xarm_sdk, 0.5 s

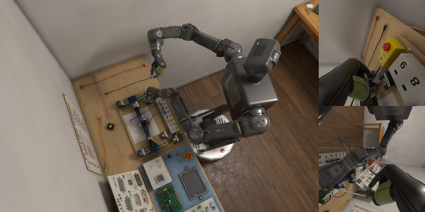R 519 -170 321, 57 52 -64, -68 73 -1, 1, tips 17 35 125, 16 58 125, 7 44 65, -10 42 58, -22 41 52. L 563 -142 73, 59 21 -78, -38 93 -4, 9, tips 15 -31 124, 15 -66 124, 6 -44 74, -10 -40 66, -22 -40 58. Base. Camera 627 468 1424, -9 -37 -92, -99 17 3
right.set_servo_cartesian([518.8, -170.3, 320.8, -179.5, 50.4, -136.9])
right.set_gripper_position(6)
right.move_thumb(16.7, 35.4, 124.5)
right.move_index(15.8, 58.2, 125.4)
right.move_middle(6.6, 43.9, 65.4)
right.move_ring(-9.7, 42.2, 58.2)
right.move_little(-21.6, 40.9, 52.5)
left.set_servo_cartesian([562.8, -141.6, 73.5, -177.1, 38.9, -156.1])
left.set_gripper_position(78)
left.move_thumb(14.9, -31.2, 124.2)
left.move_index(15.1, -66.5, 123.5)
left.move_middle(6.4, -43.6, 74.1)
left.move_ring(-9.9, -40.2, 66.1)
left.move_little(-21.9, -39.8, 58.2)
base.move(0.0, 0.0, 0.0)

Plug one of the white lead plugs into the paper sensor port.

right.set_servo_cartesian([518.8, -170.3, 320.7, -179.6, 50.4, -136.9])
right.set_gripper_position(0)
right.move_thumb(17.1, 42.3, 122.5)
right.move_index(16.8, 51.3, 123.4)
right.move_middle(6.6, 44.5, 65.2)
right.move_ring(-9.8, 42.2, 57.7)
right.move_little(-21.3, 41.4, 52.0)
left.set_servo_cartesian([562.9, -141.6, 73.3, -177.0, 38.9, -156.0])
left.set_gripper_position(58)
left.move_thumb(14.5, -31.8, 124.2)
left.move_index(15.1, -61.9, 125.7)
left.move_middle(6.3, -43.2, 74.0)
left.move_ring(-9.9, -40.2, 66.3)
left.move_little(-21.4, -38.8, 59.5)
base.move(0.1, -0.1, 0.0)
